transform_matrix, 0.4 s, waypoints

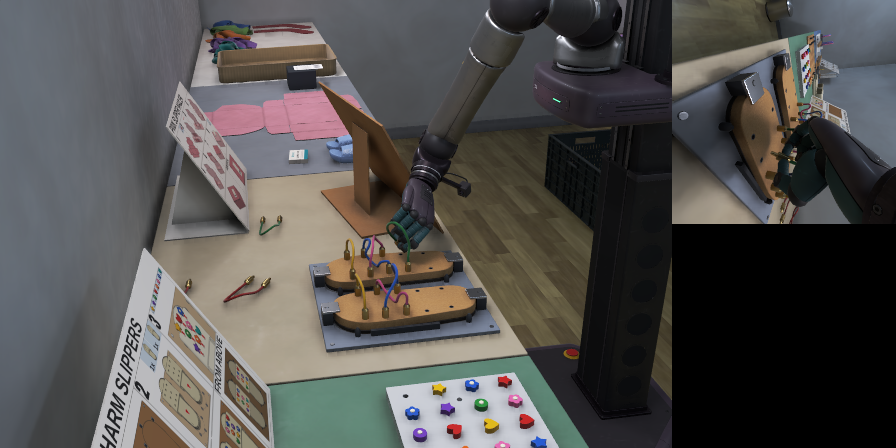R 517 205 57, 67 6 -74, -9 100 0, 0, tips 18 35 106, 19 55 108, 6 44 63, -10 42 56, -22 42 51. Base. Camera 758 1440 689, -9 -90 -42, -99 12 -4
matrix: -0.740 -0.090 0.667 0.517 -0.066 0.996 0.061 0.205 -0.670 0.001 -0.743 0.057; gripper: 0.000; thumb: 0.018 0.035 0.106; index: 0.019 0.055 0.108; middle: 0.006 0.044 0.063; ring: -0.010 0.042 0.056; little: -0.022 0.042 0.051
base: 0.000 0.000 0.000

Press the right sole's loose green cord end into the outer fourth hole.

matrix: -0.609 -0.092 0.788 0.517 -0.049 0.996 0.079 0.201 -0.792 0.009 -0.611 0.058; thumb: 0.019 0.050 0.097; index: 0.022 0.042 0.098; middle: 0.006 0.045 0.063; little: -0.021 0.041 0.051
